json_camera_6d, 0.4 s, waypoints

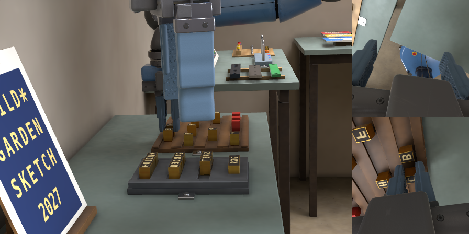R -13 15 1173, 5 97 22, -99 2 13, 17. L 10 -20 529, 5 97 22, -14 -21 97, 94. Base. Camera 1125, -5 -97 -22
{"right": {"position": [-0.013, 0.015, 1.173], "rotation": [-0.124, 0.227, -0.966, -0.991, 0.019, 0.132], "gripper": 0.017}, "left": {"position": [0.010, -0.020, 0.529], "rotation": [-0.988, 0.077, -0.131, -0.144, -0.210, 0.967], "gripper": 0.094}, "base": [0.000, 0.000, 0.000]}

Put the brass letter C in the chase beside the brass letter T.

{"right": {"position": [-0.013, 0.005, 1.171], "rotation": [-0.124, 0.227, -0.966, -0.991, 0.019, 0.132], "gripper": 0.000}, "left": {"position": [0.010, -0.020, 0.529], "rotation": [-0.988, 0.076, -0.131, -0.144, -0.210, 0.967], "gripper": 0.094}, "base": [0.000, 0.000, 0.000]}
